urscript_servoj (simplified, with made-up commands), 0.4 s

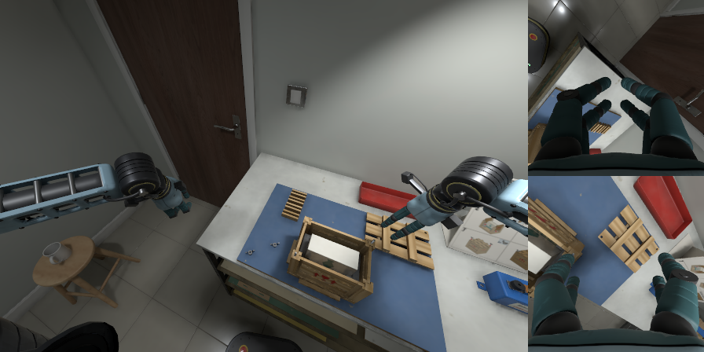R joints 76 78 -80 120 -110 82 -78, 456 -342 260, 25 -12 -96, 50 -83 24, 111, tips 18 -63 131, 19 64 131, -19 64 131, -19 -64 131. L joints 81 83 -91 131 -118 72 84, 433 312 241, 37 7 -93, 80 49 36, 12, tips 18 14 131, 19 -14 131, -19 -14 132, -19 14 131. Torso joints 892. Base. Camera 132 12 713, 68 10 -72, 14 -99 0
right: servoj([1.3251, 1.3606, -1.3979, 2.0993, -1.9158, 1.4302, -1.3686])
right: rq_move(2)
right: set_thumb([0.018, -0.063, 0.131])
right: set_index([0.019, 0.064, 0.131])
right: set_middle([-0.019, 0.064, 0.131])
right: set_ring([-0.019, -0.064, 0.131])
left: servoj([1.4052, 1.4442, -1.5952, 2.2930, -2.0638, 1.2647, 1.4599])
left: rq_move(227)
left: set_thumb([0.018, 0.014, 0.131])
left: set_index([0.019, -0.014, 0.131])
left: set_middle([-0.019, -0.014, 0.132])
left: set_ring([-0.019, 0.014, 0.131])
set_torso([0.892])
set_base([0.000, 0.000, 0.0000])

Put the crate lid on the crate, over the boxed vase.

right: servoj([1.1884, 1.1568, -1.4376, 1.5789, -1.8475, 1.3301, -1.1837])
right: rq_move(0)
right: set_thumb([0.018, -0.066, 0.131])
right: set_index([0.019, 0.066, 0.131])
right: set_middle([-0.019, 0.066, 0.131])
right: set_ring([-0.019, -0.066, 0.131])
left: servoj([1.4052, 1.4463, -1.5951, 2.2954, -2.0638, 1.2648, 1.4603])
set_base([0.000, 0.000, 0.0004])
